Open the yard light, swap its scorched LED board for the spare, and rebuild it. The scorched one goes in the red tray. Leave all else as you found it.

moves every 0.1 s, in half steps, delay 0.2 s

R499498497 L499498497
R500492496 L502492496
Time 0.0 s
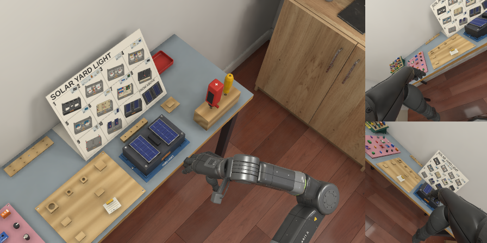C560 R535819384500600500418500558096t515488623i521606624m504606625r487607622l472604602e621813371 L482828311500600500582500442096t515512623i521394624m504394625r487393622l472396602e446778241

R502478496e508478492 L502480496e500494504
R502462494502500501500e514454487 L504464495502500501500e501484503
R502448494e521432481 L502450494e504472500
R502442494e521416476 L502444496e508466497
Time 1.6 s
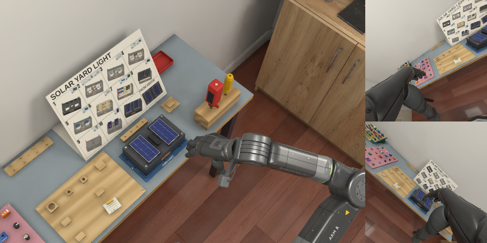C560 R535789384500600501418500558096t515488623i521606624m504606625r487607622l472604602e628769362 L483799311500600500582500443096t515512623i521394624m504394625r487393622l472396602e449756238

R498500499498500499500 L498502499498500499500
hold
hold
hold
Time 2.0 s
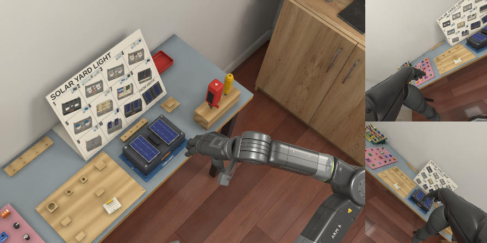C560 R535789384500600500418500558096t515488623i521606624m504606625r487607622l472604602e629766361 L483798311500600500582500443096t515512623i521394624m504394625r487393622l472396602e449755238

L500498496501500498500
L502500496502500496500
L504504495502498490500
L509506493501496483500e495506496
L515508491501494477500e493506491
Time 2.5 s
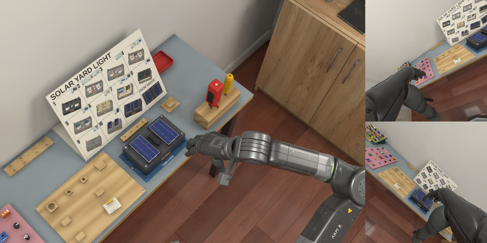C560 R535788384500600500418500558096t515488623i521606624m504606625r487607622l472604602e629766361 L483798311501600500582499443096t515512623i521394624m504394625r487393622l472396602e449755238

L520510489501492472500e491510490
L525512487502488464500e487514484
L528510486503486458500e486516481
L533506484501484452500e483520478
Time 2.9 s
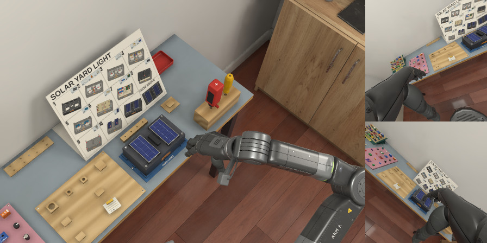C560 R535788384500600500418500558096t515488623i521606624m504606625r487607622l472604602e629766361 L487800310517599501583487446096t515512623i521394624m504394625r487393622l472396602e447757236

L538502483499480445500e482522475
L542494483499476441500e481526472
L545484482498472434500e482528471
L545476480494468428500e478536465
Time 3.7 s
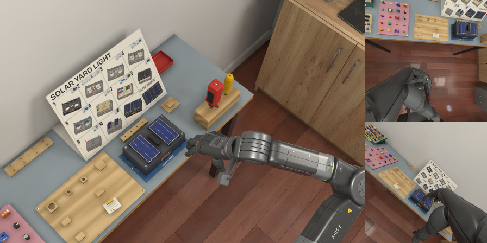C560 R535788384500600500418500558096t515488623i521606624m504606625r487607622l472604602e629766361 L506796304582554519557422475096t515512623i521394624m504394625r487393622l472396602e439767223

L501418492475454405500e488540447
L483410495470454402500e493542445
L463408495466456396500e493542440
L442410497462458395500
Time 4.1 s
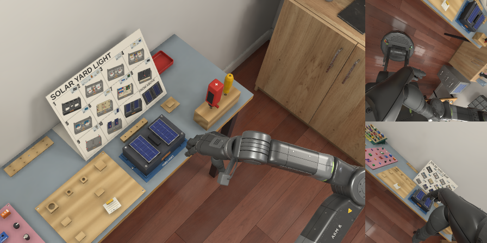C560 R535788384500600500418500558096t515488623i521606624m504606625r487607622l472604602e629766361 L511782303592507539510401495096t515512623i521394624m504394625r487393622l472396602e436775213

L423416498459458391500
L404424496456462388500e504540439
L388436494454464383500e508536434
L373452492455468381500e512534436
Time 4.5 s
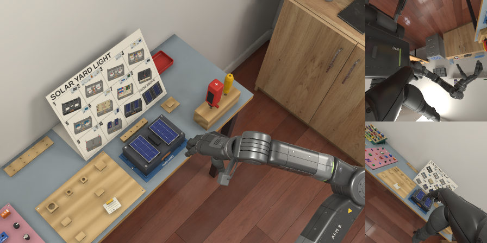C560 R535788384500600500418500558096t515488623i521606624m504606625r487607622l472604602e629766361 L498759304554460575430429512096t515512623i521394624m504394625r487393622l472396602e435783200

L362468487456468379500e516532431
L357486485458470378500e518528436
L354504479460470379500e521522441
L360522477463468382500e522510444
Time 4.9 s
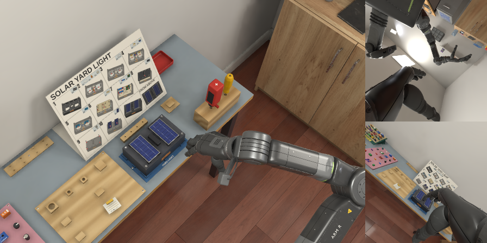C560 R535788384500600500418500558096t515488623i521606624m504606625r487607622l472604602e629766361 L471749304498468595400510501096t515512623i521394624m504394625r487393622l472396602e438790186

L372532474466464392500
L394544472466464407500
L415546470466464421500
L433548467467464434500
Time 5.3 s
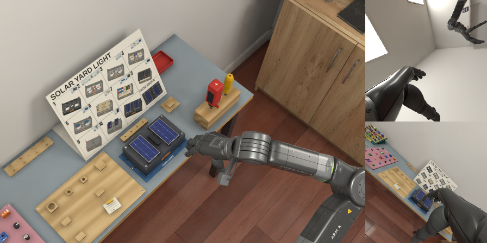C560 R535788383500600500418500558096t515488623i521606624m504606625r487607622l472604602e629766361 L441754300467513593443576469096t515512623i521394624m504394625r487393622l472396602e442791174

L451548466467466445500e508488486
L464548461466470453500e507490490
L477548458466472457500e507484490
L485548453466474462500
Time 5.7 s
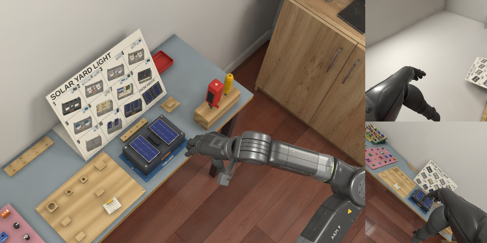C560 R535788383500600500418500558096t515488623i521606624m504606625r487607622l472604602e629766361 L426766293462553576496581442096t515512623i521394624m504394625r487393622l472396602e445789169

L493546449465474464500
L502544449467478466500
L507540447467480471500
L512538446468482473500
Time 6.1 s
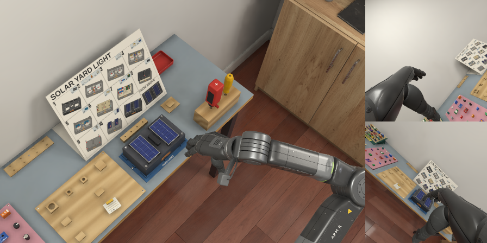C560 R535788383500600500418500558096t515488623i521606624m504606625r487607622l472604602e629766361 L423778282469579553530561427096t515512623i521394624m504394625r487393622l472396602e446786167

L514532447472484475500
L517528449473484476500
L519524450474486478500
L520520454475488483500
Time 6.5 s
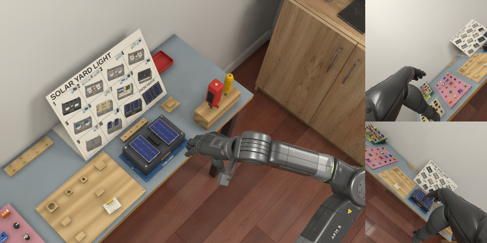C560 R535788383500600500418500558096t515488623i521606624m504606625r487607622l472604602e629766361 L426786270481593530551536421096t515512623i521394624m504394625r487393622l472396602e447784165

L516516457478490484500
L516512463480492485500
L514510467483494488500
L512506472486494492500
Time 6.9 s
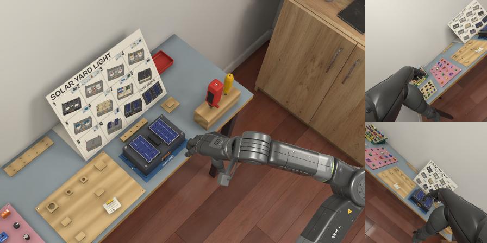C560 R535788383500600500418500558096t515488623i521606624m504606625r487607622l472604602e629766361 L431791259492599512561514422096t515512623i521394624m504394625r487393622l472396602e448782164

L509504478490496493500
L506502485493498495500
L503502493
L499500497498500499500
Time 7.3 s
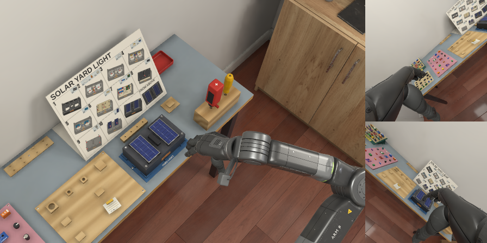C560 R535788383500600500418500558096t515488623i521606624m504606625r487607622l472604602e629766361 L434793253499600502565502424096t515512623i521394624m504394625r487393622l472396602e449782163

L498500499498500499500
hold
hold
B501498500
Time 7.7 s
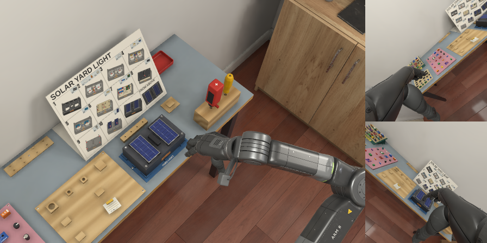C560 R535788383500600500418500558096t515488623i521606624m504606625r487607622l472604602e629766361 L434793252500600500565500424096t515512623i521394624m504394625r487393622l472396602e449782163

B505493498
B511485496
B517476495
B523468493
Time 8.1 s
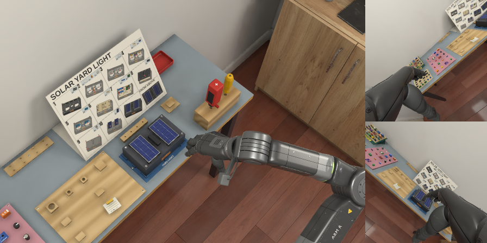C560 R536788384500600500418500558096t515488623i521606624m504606625r487607622l472604602e629766363 L434793252500600500565500424096t515512623i521394624m504394625r487393622l472396602e449782165

B527462491
B531456490
B535451489
B538447488
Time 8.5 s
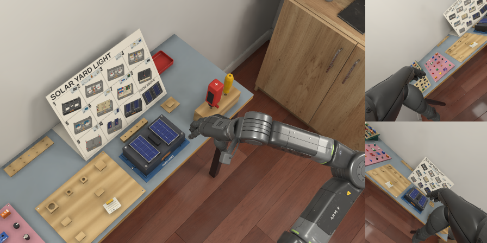C560 R538788400500600500420500559096t515488623i521606624m504606625r487607622l472604602e631766376 L434793271500600500564500423096t515512623i521394624m504394625r487393622l472396602e446781183

B539445488
B541442487
B540443487
B540444487
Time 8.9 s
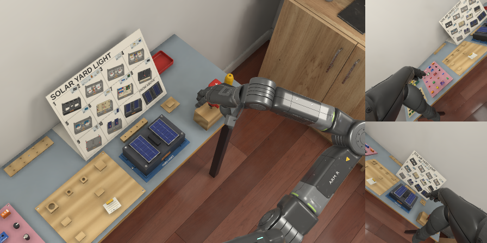C560 R543788427500600500422500562096t515488623i521606624m504606625r487607622l472604602e635766401 L435793302500600500561500421096t515512623i521394624m504394625r487393622l472396602e445782213

B539446488
B536449488
B533453489
B529459491
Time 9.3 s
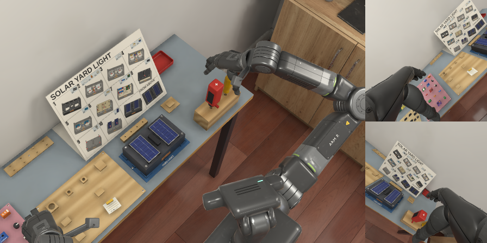C560 R550788458500600500424500565096t515488623i521606624m504606625r487607622l472604602e641766427 L437793336500600500558500419096t515512623i521394624m504394625r487393622l472396602e443782247

B525465493
B519473494
B514481495
B508489497
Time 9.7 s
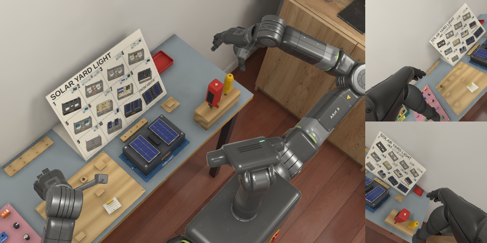C560 R555789478500600499426500567096t515488623i521606624m504606625r487607622l472604602e646766446 L439793360500600500556500417096t515512623i521394624m504394625r487393622l472396602e443782272

hold
hold
hold
hold
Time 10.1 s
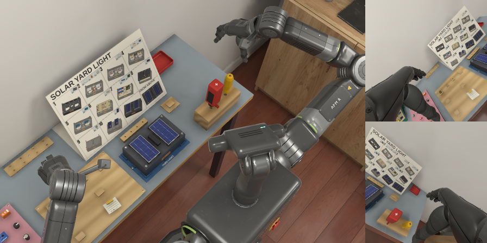C560 R558788487500600500426500568096t515488623i521606624m504606625r487607622l472604602e648766452 L440793370500600500555500416096t515512623i521394624m504394625r487393622l472396602e444782279

hold
hold
hold
hold
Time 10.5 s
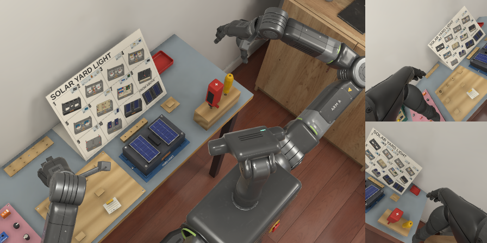C560 R558788486500600500426500568096t515488623i521606624m504606625r487607622l472604602e648766452 L441793369500600500555500416096t515512623i521394624m504394625r487393622l472396602e443782279

hold
E506503
E527517
E557536
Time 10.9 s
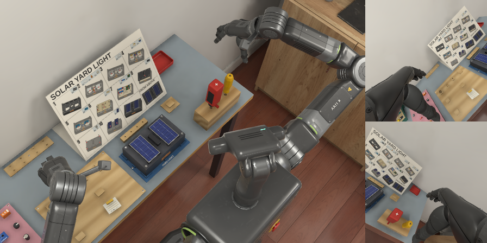C560 R558788486500600500426500568096t515488623i521606624m504606625r487607622l472604602e648766452 L441793369500600500555500416096t515512623i521394624m504394625r487393622l472396602e443782279

E585554
E597561
E586554
E557536
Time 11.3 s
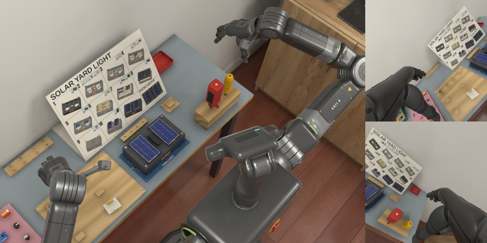C560 R558788486500600500426500568096t515488623i521606624m504606625r487607622l472604602e648766452 L441793369500600500555500416096t515512623i521394624m504394625r487393622l472396602e443782279

hold
hold
hold
hold
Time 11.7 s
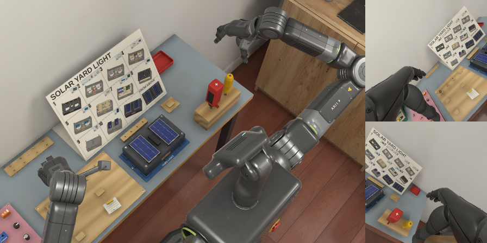C560 R558788486500600500426500568096t515488623i521606624m504606625r487607622l472604602e648766452 L441793369500600500555500416096t515512623i521394624m504394625r487393622l472396602e443782279

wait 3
Lr500502500
Li501500500m501500500r500520501l501508504
Li502500500r501552487l503537506
Lm502500500r502563457l507561486
Li502500500r502544447l507556457
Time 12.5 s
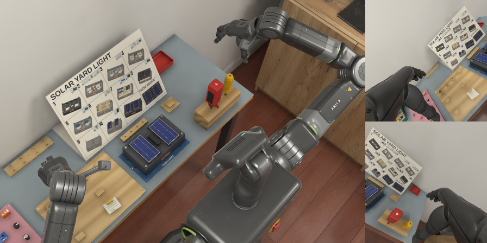C560 R558788486500600500426500568096t515488623i521606624m504606625r487607622l472604602e648766452 L441793369500600500555500416096t515512623i521394624m504394625r488398622l472397603e443782279

Lr502516459l505528452
Lr501502486l501504471
Lr500500498l500499493
Lr500500498l500500498
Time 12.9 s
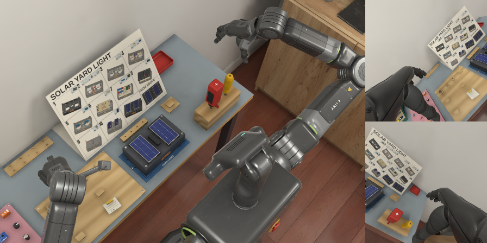C560 R558788486500600500426500568096t515488623i521606624m504606625r487607622l472604602e648766452 L441793369500600500555500416096t515512623i524395624m506394625r490460572l480463570e443782279

Rr500499500 Lr500500498l500500498
Ri501500500m501500500r500480501l501492504 Lr500500498l500500498
Ri502500500m502500500r501448487l503463506 Lr500500498
Rr502437457l507439486
Ri502500500r502456447l507444457 Lr500499499
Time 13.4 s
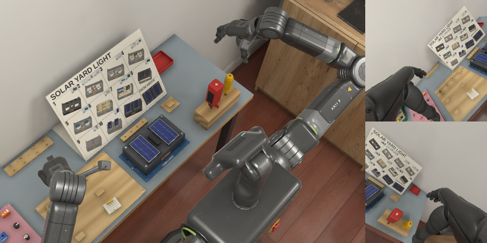C560 R558788486500600500426500568096t515488623i521606624m504606625r487602622l472603603e648766452 L441793369500600500555500416096t515512623i524395624m506394625r490461568l479461560e443782279

Rr502484459l505472452
Rr501498486l501496471
Rr500500498l500501493
R499502499t500502501i500494501m500497500r500500497l500500497 L500500503500502500500t500497501i500506501m500503500
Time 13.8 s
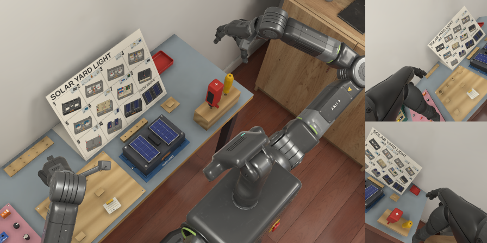C560 R558788486500600500426500568096t515488623i523605624m506606625r489540577l480538579e648766452 L441793369500600500555500416096t515512623i524395624m506394625r490460566l479461560e443782279

R500520492499498504500t500508501i500489501m500492500l500500498 L506502522499508499500t500492501i500511501m500508500
R498538484499498510500t500511501i500486501m500488500 L512504542498516496500t500488501i500514501m500512500
R494544483497498511500t500512501i500488500m500488500e507584518 L515506551498518496500t500489501i500512500m500512500
R493542485499496507500t500512500i500489500m500488500e517528491 L514504546498518496500t500488500i500504500m500512500
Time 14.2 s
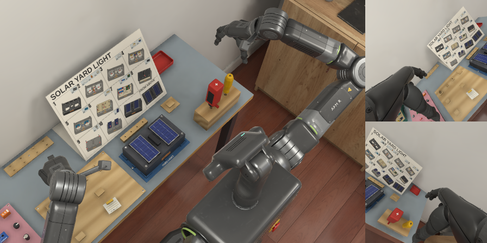C560 R558790485499600500426499568096t515490624i524599625m506603625r490540567l479539560e648769453 L441793370500600500553500415096t515509624i524401625m506397625r490460566l479461560e443781281

R494538483500498506500t500512500i500490500m500488500e528484468 L512504539500516497500t500495500i500504500m500505500
R494538480499500507500t500511500i500496500m501490500e526482467 L512506537500516497500t500496500i500503500m500505500
R485544478499504501500t500505500i500497500m501495500e503506497 L515508548500522494500t500495500i500503500
R471552478500508492500t500501500m500499500e467546543 L521512567501530493500t501480499i499509500m500510499r500500497l500499498
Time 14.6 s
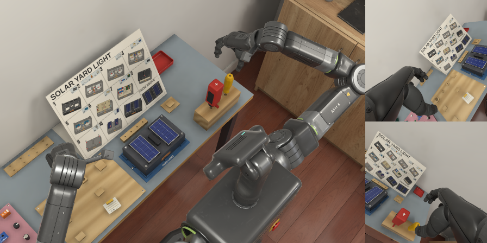C560 R557799482492600499425495566066t515506624i524584626m506588625r490540566l479539560e652778452 L444795380503600498541497409069t515495625i524411626m506411625r490460566l479461560e439780289

R466554487501512487500t500510499i499493499m500495499r500501498l500500499 L523520580501534493500t500497500i500502500m500502500r500500499l500500499
R472548498501512487500t500501500i500499500m500499500r500501500l501500500 L523528580501538493500t500503500i500499500m500499500
R484540502501508490500t500510499i500496499m500494499r500500499l500500499 L521530573501538493500r500500501l500500501
R496538499t500496500i500503500m500501500r500500501l500500501 L521532562504536493500r500500501
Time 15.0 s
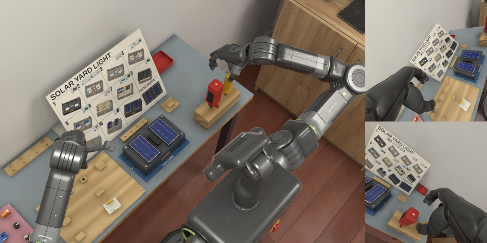C560 R552809478495600499428497570055t515512624i524580625m506582625r490540566l479539560e647785458 L449797393507600497523496403050t516483624i523418626m506418625r490460565l479461559e436781301

R501528496i500502500 L521538550506536494500
L518544539508536494500
R500500497 L512552528511536497500
L507564515513536498500e500540503
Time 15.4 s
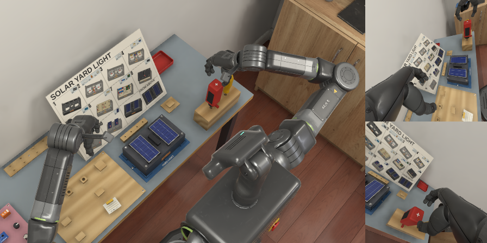C560 R550817478500600499431500572048t515516624i523579625m506579625r490540566l479539559e644790461 L453804406511599496498496400063t515492625i524414626m506414625r490460566l478461559e435786314

L504576496513536501500
L498586476514534503500
L492588456516528504500
L487584444516522507500
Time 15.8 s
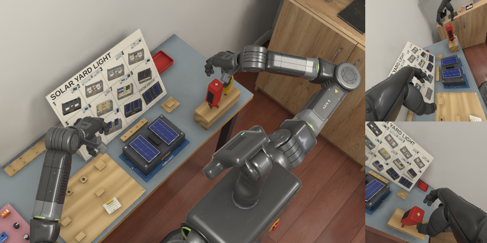C560 R550818478500600500431500572054t515512624i523581625m506581625r490540566l479539560e644789460 L456818411512599501468504405063t515492625i524414626m506414625r490460566l478461560e435795315

L488570447513516507500
L491552458509512505500
L494528475506508503500
L497510489
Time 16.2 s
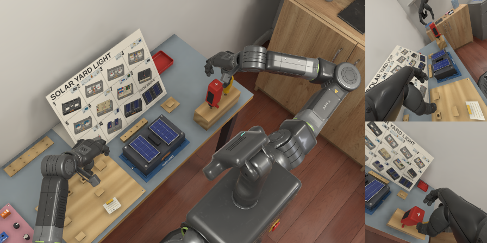C560 R550818478500600500431500572054t515512624i523581625m506581625r490540566l479539560e644789460 L454836402508599509452512413063t515492625i524414626m506414625r490460566l478461560e437805302

hold
L500500500
hold
hold
